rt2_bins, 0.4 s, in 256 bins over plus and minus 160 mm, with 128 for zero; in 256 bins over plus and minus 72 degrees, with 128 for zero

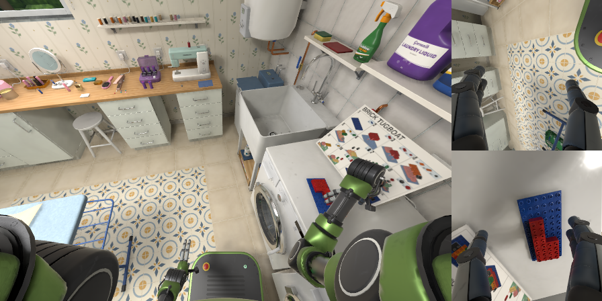R 360 -515 925, -1 5 -100, 10 99 4, 126, tips 0 -75 146, 12 74 146, -12 74 147. L 202 220 512, 72 0 -69, -69 0 -72, 126, tips 0 75 145, 12 -74 147, -12 -74 147. Base. Head 0 52. Camera 105 -1 1595, 62 0 -78, 0 -100 0

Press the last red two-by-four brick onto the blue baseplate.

0 128 128 128 128 128 128 0 128 128 128 128 128 128 128 128 128 128 128 128 128 128 128 0 128 128 128 128 128 128 128 128 128 161 154 108 128 128
